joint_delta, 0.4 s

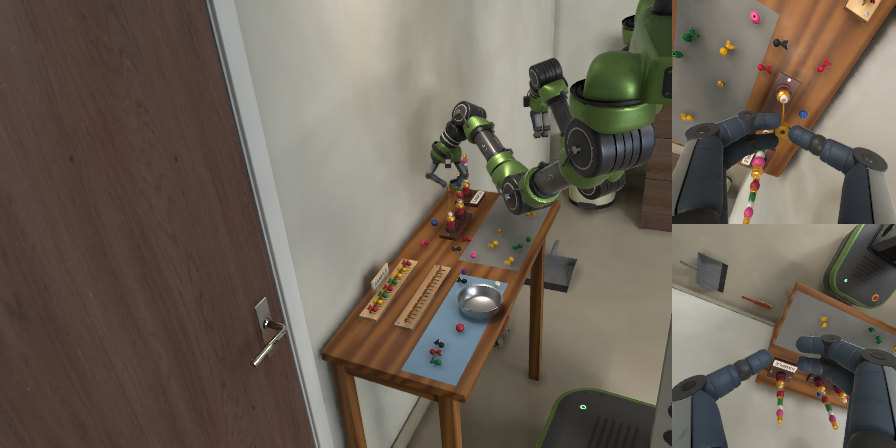R joints 34 14 129 -16 -105 -164, 422 -489 1028, 0 0 -100, -51 86 0, 24, tips 0 -21 129, 12 20 130, -12 20 131. L joints -43 44 67 -36 -92 -121, 598 -179 972, -1 0 -100, 92 39 0, 8, tips 0 13 129, 12 -11 131, -12 -12 131. Torso joints 615. Base. Camera -116 1335 1880, 52 -68 -51, -83 -53 -15

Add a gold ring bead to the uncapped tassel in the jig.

R500500500500500500499t500500500i500500500m500501500 L500491483500521515492t500499499i500502499m500501499 B500500500
